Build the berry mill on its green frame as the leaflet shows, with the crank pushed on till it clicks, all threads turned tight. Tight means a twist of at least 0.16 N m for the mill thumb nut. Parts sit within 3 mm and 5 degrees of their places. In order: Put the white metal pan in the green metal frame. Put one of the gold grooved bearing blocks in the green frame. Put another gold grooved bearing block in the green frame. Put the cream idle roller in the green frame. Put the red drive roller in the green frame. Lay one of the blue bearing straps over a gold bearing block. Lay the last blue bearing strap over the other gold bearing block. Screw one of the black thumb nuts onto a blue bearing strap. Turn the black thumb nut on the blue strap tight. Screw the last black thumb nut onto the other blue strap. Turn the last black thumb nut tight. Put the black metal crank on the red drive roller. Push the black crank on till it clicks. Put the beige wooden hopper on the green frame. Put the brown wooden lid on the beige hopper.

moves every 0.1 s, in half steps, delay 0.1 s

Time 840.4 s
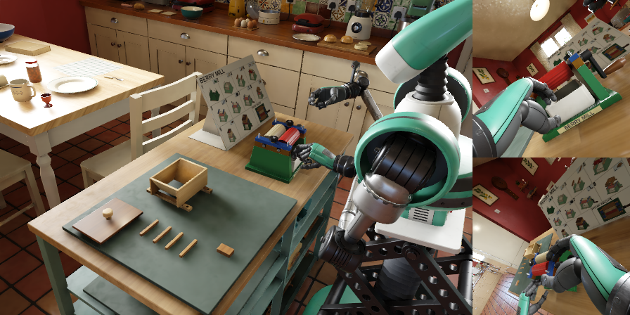C532 R586633574455512412413514547036t515521624i523572625m506572625r490540566l478539559e658661535 L566673526438569537558572462030t515476624i524431626m507431626r490460566l478461560e577667421

L535500510500490500500e522496535
L528508511500492500500e507494532
L517514511e500494525
L511520511e502496516
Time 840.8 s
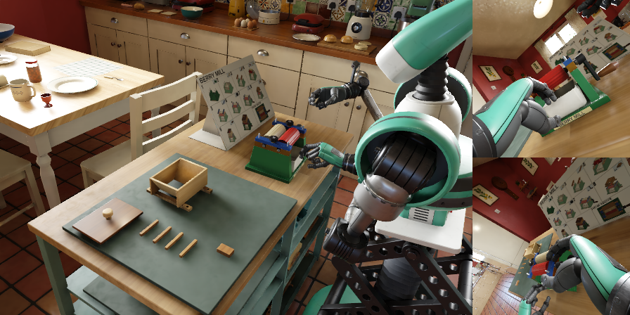C532 R587633574455512412413514547036t515521624i523572625m506572625r490540566l478539559e658661535 L571674528435569533559573465030t515476624i524431626m507431626r490460566l478461560e580667426

L507520510e503498511
L504516510e499496510
L500510508e490496510
L497504506e485494510
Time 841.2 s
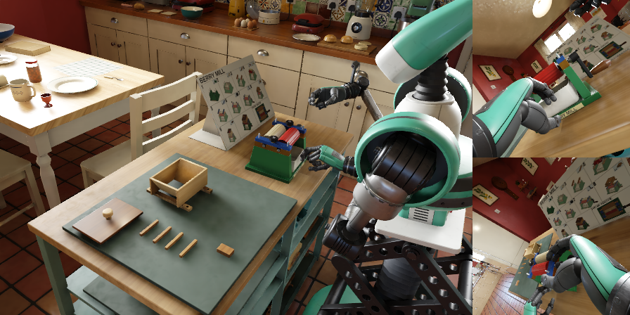C532 R587633574455512412413514547036t515521624i523572625m506572625r490540566l478539559e658661535 L572678530435569533560573466030t515476624i524431626m507431626r490460566l478461560e579666430

L494502503e483496509
L494500503e489496506
L496502501
L496500501
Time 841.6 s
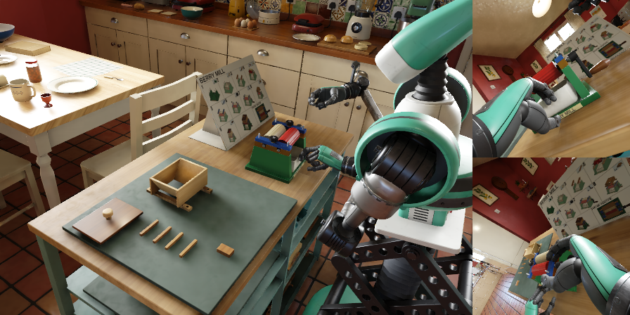C532 R586633574455512412413514547036t515521624i523572625m506572625r490540566l478539559e658661535 L571678530435569533560573466030t515476624i524431626m507431626r490460566l478461560e577665431

L496500501
hold
hold
hold
hold
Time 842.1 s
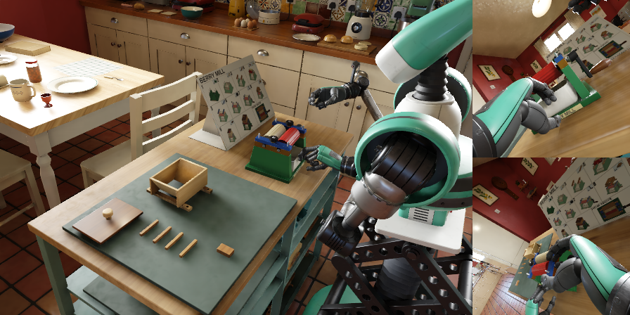C532 R587633574455512412413514547036t515521624i523572625m506572625r490540566l478539559e658661535 L571678531435569533560573466030t515476624i524431626m507431625r490460566l478461560e577665431

L499500501
hold
L496500501
hold
hold
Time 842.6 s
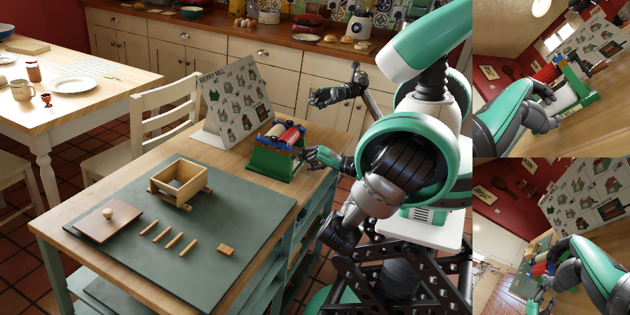C532 R587633574455512412413514547036t515521624i523572625m506572625r490540566l478539559e658661535 L570678531435569533560573466030t515476624i524431626m507431625r490460566l478461560e577665431

L499498501
hold
hold
hold
L507498490
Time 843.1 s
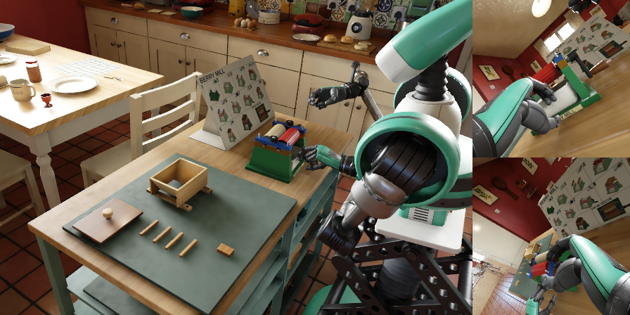C532 R587633574455512412413514547036t515521624i523572625m506572625r490540566l478539559e658661535 L570678531435569533560572466030t515476624i524431626m507431625r490460566l478461560e577665431

L513498481
L508496472
L497492463499500499500
L482490441496500499500
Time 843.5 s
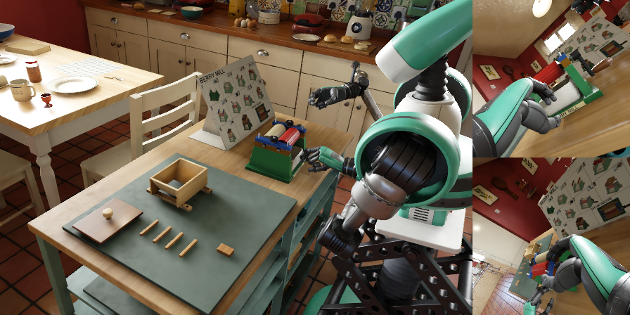C532 R587633574455512412413514547036t515521624i523572625m506572625r490540566l478539559e658661535 L571677527436569533560572465030t515476624i524431626m507431625r490460566l478461560e577666429

L468486421494498497500e462504433
L452476411490496496500e454500427
L442466413486496495500e454494430
L431460419482496493500e454490435
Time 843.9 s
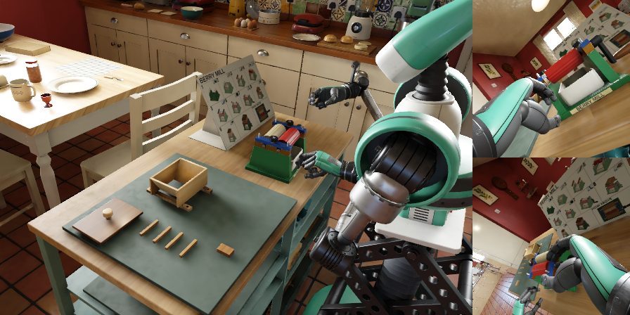C532 R587633574455512412413514547036t515521624i523572625m506572625r490540566l478539559e658661535 L563672509438573527563568461030t515476624i524431626m507431625r490460566l478461560e567666412

L424456429479494490500e457484447
L415456447474494489500e459482468
L405456466472494489500e459482491
L398460484469494489500e459482513
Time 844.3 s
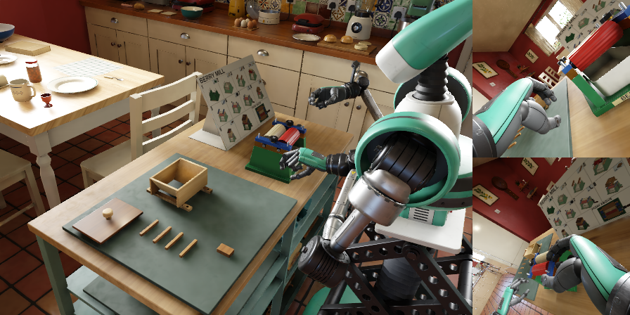C532 R587633574455512412413514547036t515521624i523572625m506572625r490540566l478539559e658661535 L545663497443581511569555453030t515476624i524431626m507431625r490460566l478461560e558663405

L392462498467492488500e459480533
L391462505467492488500e458474546
L391464508469492486500e455470551
L391464508469494486500
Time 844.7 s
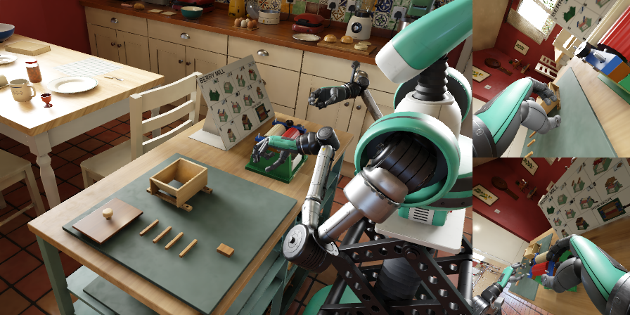C532 R586633574455512412413514547036t515521624i523572625m506572625r490540566l478539559e658661535 L525656496450586491576539447030t515476624i524431626m507431625r490460566l478461560e552659410

L391464508467494488500
L391464508467494488500
L391464508467492488500
L393468507470492488500
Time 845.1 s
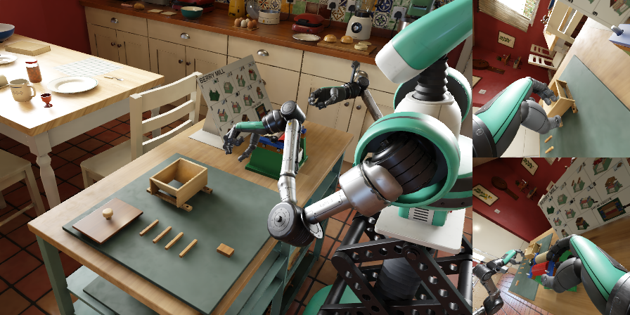C532 R586633574455512412413514547036t515521624i523572625m506572625r490540566l478539559e658661535 L500648496462586466582515445030t515476624i524431626m507431625r490460566l478461560e540648425

L395474507472494489500
L402494505477496492500
L412514504484498496500
L421536501
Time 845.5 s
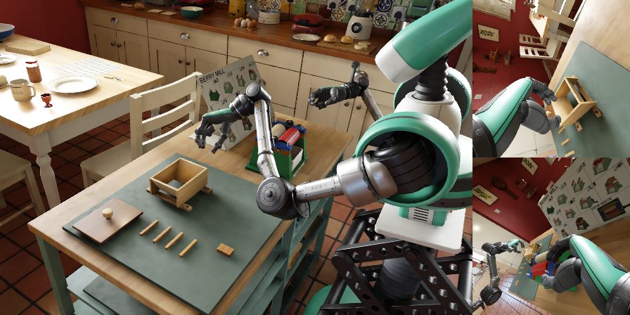C532 R586633574455512412413514547036t515521624i523572625m506572625r490540566l478539559e658661535 L482645497470582452585500447030t515476624i524431626m507431625r490460566l478461560e535640432

L429546501499500501500e491490494
L448544499
L467530499500500503500
L484516499
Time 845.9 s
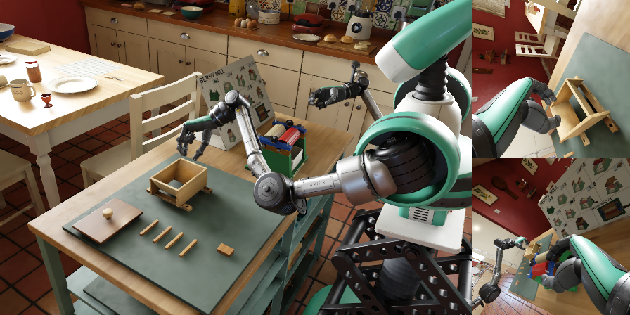C532 R586633574455512412413514547036t515521624i523572625m506572625r490540566l478539559e658661535 L469653496471582450585498448030t515476624i524431626m507431625r490460566l478461560e533636433

hold
hold
hold
L500500500t500502501i500496500m500499500
Lt500516502i500480499m500489500r500500504l501500501
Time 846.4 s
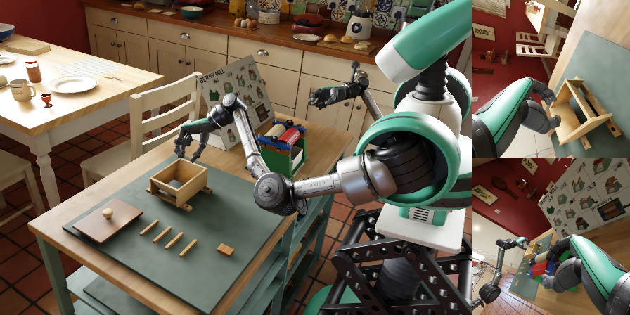C532 R586633574455512412413514547036t515521624i523572625m506572625r490540566l478539559e658661535 L468654496470581450585499448030t515476624i524431626m507431625r490460566l478461560e533637432

Lt498536498i499459493m499474499r498490529l501501514
Lt499550487i498451486m498451489r495455548l497480540
Lt500544482i497460483m498454486r494420536l492437539
Lt500527483i498477487m498469487r498424512l489416509
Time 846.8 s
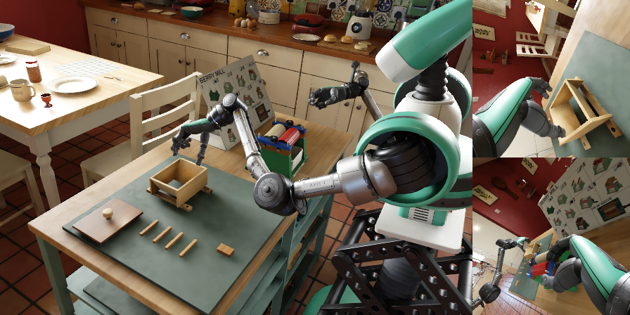C532 R586633574455512412413514547036t515521624i523572625m506572625r490540566l478539559e658661535 L468654496470581450585499448095t514509623i523393620m506404624r488451597l479461577e533637432

Lt501512490m499484490r502456493l493435485
Lt501504496r503481491l498471480
Lr502491494l500492491
Lt500494505i500506505m500505504r501501503l503504504
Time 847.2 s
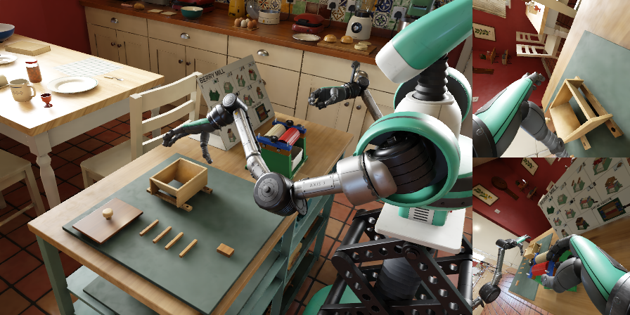C532 R586633574455512412413514547036t515521624i523572625m506572625r490540566l478539559e658661535 L468654496470581450585499448096t515536607i521370607m504371609r487376608l469378587e533637432

Lt500490508m500505504r500504504l502504505
Lt500493506i500506505m500505505
Li500506504m500505504r500505503l501503503
Li500504503m500505504
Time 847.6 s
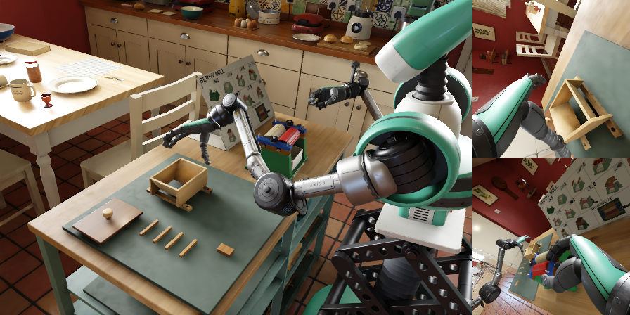C532 R586633574455512412413514547036t515521624i523572625m506572625r490540566l478539559e658661535 L468654496470581450585499448096t515529613i521376612m504375612r487376610l471380590e533637432

hold
Lt500498501r500501501
Lt500499500i500502501m500501500
Lt500500499i500501500
Lt500498501i500502501m500501501
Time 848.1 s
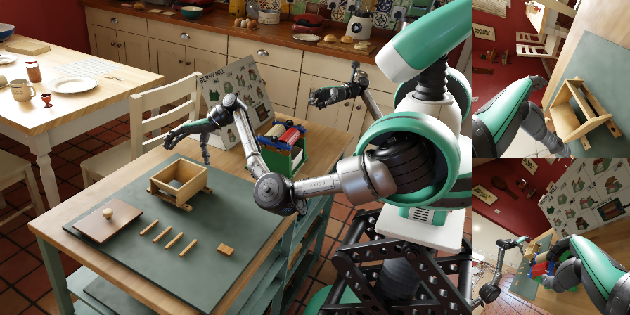C532 R586633574455512412413514547036t515521624i523572625m506572625r490540566l478539559e658661535 L468654496470581450585499448096t515527614i521381616m504380616r488379613l472384593e533637432

L499504499t500500501i500499500m500500501
L496514493t501500500
L493526487500498497500m500499500
L490536485
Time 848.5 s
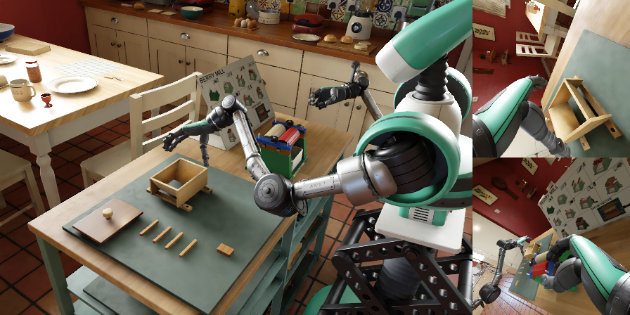C532 R587633574455512412413514547036t515521624i523572625m506572625r490540566l478539559e658661535 L467656495470581450585499448096t515526615i521380616m504380617r488379613l472384593e533637432

L488540483
L490538485
L491532486
L494528489
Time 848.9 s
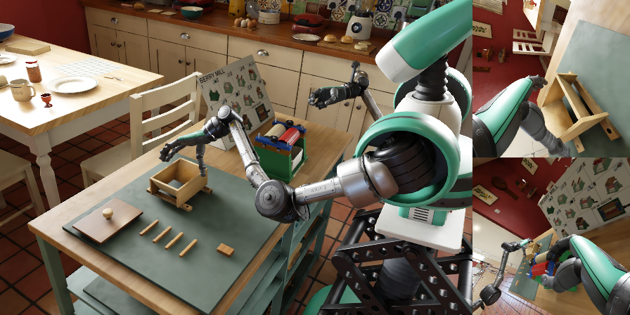C532 R586633574455512412413514547036t515521624i523572625m506572625r490540566l478539559e658661535 L465664492472582450586498448096t515526614i521380615m504379617r488379613l472384593e534640429

L496518493
L499508496
hold
hold
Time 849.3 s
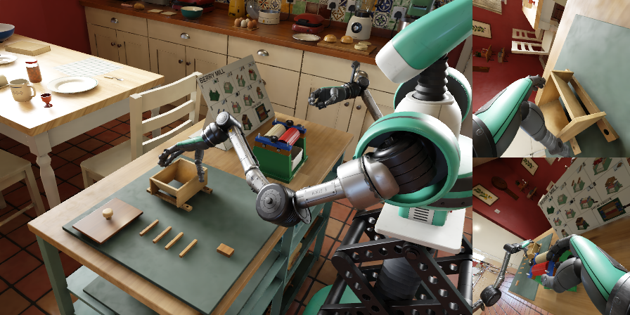C532 R586633574455512412413514547036t515521624i523572625m506572625r490540566l478539559e658661535 L464667491471582450586498448096t515526614i521380615m504379617r488379613l472384593e535641427

L500500500
Lt500496503i500506504m500506504r500504503l500505504
hold
Lt500496503i500506504m500506504r500504503l500505504
Lt500497501i500502501m500506503r500505503l499506504
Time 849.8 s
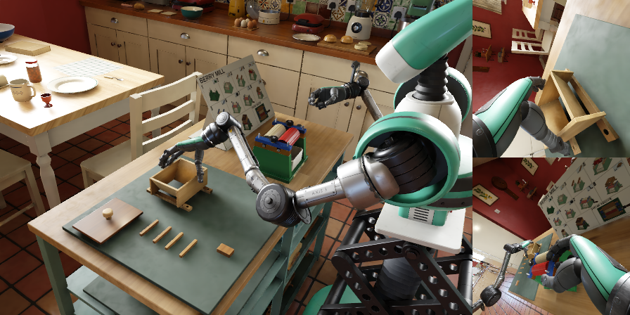C532 R586633574455512412413514547036t515521624i523572625m506572625r490540566l478539559e658661535 L464667491471582450586498448096t515523617i521385619m504384620r488383615l473391599e535641427

Lt500498501i501500500m500506503r500505503l499508505
Lt500497502i500500499m500506503r500505503
Lt500497502m500505503r500504503l500504502
Lt500497502m500501500r500504503l500505502
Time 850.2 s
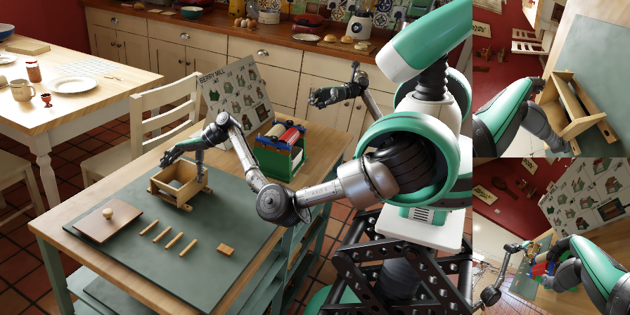C532 R586633574455512412413514547036t515521624i523572625m506572625r490540566l478539559e658661535 L464667491471582450586498448096t515520619i521386619m504391624r488388619l472401605e535641427

Lt500494503i500498499m500499499r500505502l500505502
Lt500494502i500500501m500503500r500503501l499491496
Lt500484504i500506503m500508502
Lt501475504i500512504m500512502
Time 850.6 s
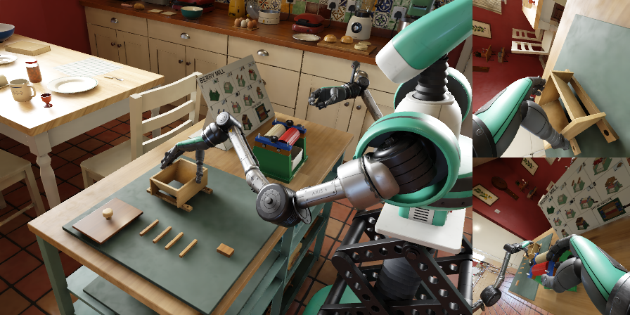C532 R587633574455512412413514547036t515521624i523572625m506572625r490540566l478539559e658661535 L464667491471582450586498448096t515515621i521385619m504390624r488393621l472401605e535641427

L500492500t500474504i500513504m500514502
L500480500t500475503i500513504m500516502r500502500l500498499
L500458500t499477503m500518502
L501438499
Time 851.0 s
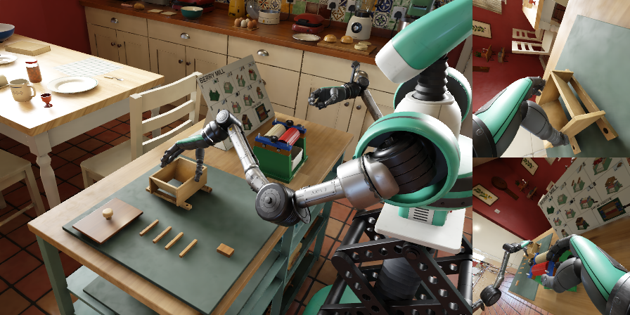C532 R586633574455512412413514547036t515521624i523572625m506572625r490540566l478539559e658661535 L464665491472582450586498448096t516511622i521388619m504389624r488394621l472397603e535641427

L501432499t498478503
L499446499500498500500
L500466500
hold
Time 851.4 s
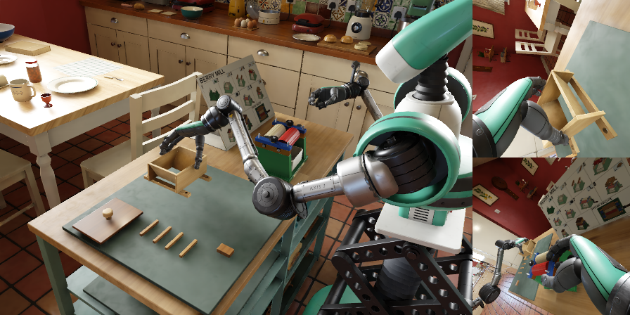C532 R586633574455512412413514547036t515521624i523572625m506572625r490540566l478539559e658661535 L464653491472582450586498449096t516511623i521387619m504389624r488395621l472396603e532637429

hold
hold
L507488507499504501500
L516474515500510500500t497478503m500520503
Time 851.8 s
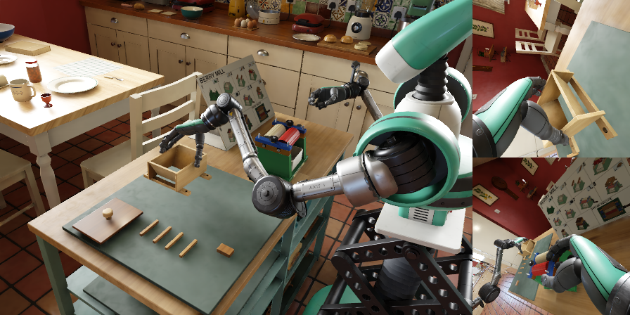C532 R586633574455512412413514547036t515521624i523572625m506572625r490540566l478539559e658661535 L464652491472582450586498449096t516511623i521387619m504389624r488395621l472396603e532637429

L530454529500518500500
L543438539500524500500
L554426550500530500500e490476518
L563426559500536497500e482462513
